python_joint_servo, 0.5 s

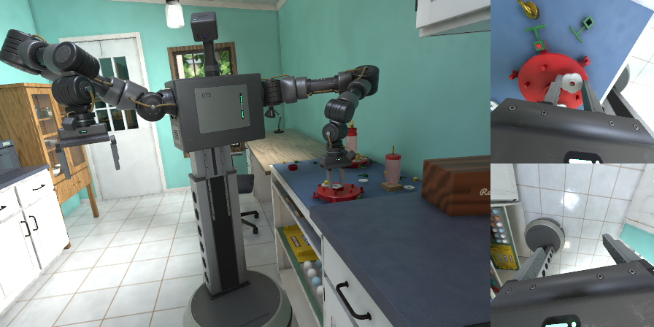R joints -2 120 8 135 -71 24 142, 316 -471 309, 0 0 -100, 0 -100 0, 110. L joints 97 54 -122 131 -67 -14 -32, 367 341 89, 0 0 -100, -28 -96 0, 37. Torso joints 768. Base. Camera 1171 -406 481, -88 40 -25, 44 89 -10
right.servo_j([-0.041, 2.087, 0.142, 2.353, -1.248, 0.420, 2.471])
right.gripper.move(0.110)
left.servo_j([1.696, 0.936, -2.128, 2.294, -1.169, -0.239, -0.566])
left.gripper.move(0.037)
torso.move(0.768)
base.move(0.000, 0.000, 0.000)

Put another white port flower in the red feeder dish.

left.servo_j([1.671, 0.930, -2.130, 2.285, -1.157, -0.259, -0.570])
left.gripper.move(0.032)
